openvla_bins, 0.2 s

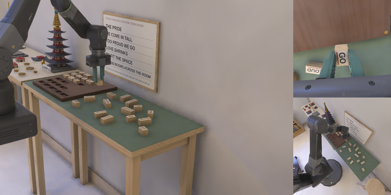R -232 -88 1724, -3 94 33, 83 -16 53, 23. Base. Camera 1324, 3 -94 -34

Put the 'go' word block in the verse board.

95 119 157 129 121 125 23 128 128 128
